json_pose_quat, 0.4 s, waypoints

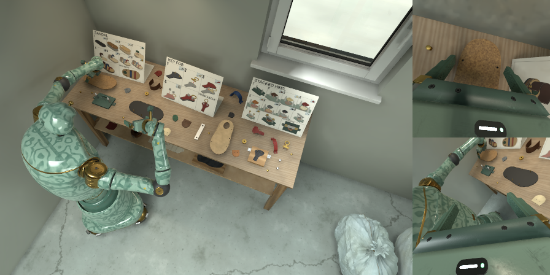R 411 -158 404, -2 85 -53, 88 -23 -41, 110. L 512 636 52, -23 53 -82, 93 37 -2, 110. Base. Camera 128 -951 1589, 34 34 -88, 69 -72 -1
{"right": {"position": [0.411, -0.158, 0.404], "rotation": [0.423, -0.747, -0.453, -0.241], "gripper": 0.110}, "left": {"position": [0.512, 0.636, 0.052], "rotation": [0.256, -0.536, -0.788, -0.162], "gripper": 0.110}, "base": [0.000, 0.000, 0.000]}

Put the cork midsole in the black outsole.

{"right": {"position": [0.411, -0.159, 0.403], "rotation": [0.422, -0.748, -0.452, -0.240]}, "left": {"position": [0.509, 0.644, 0.028], "rotation": [0.256, -0.540, -0.785, -0.165]}}
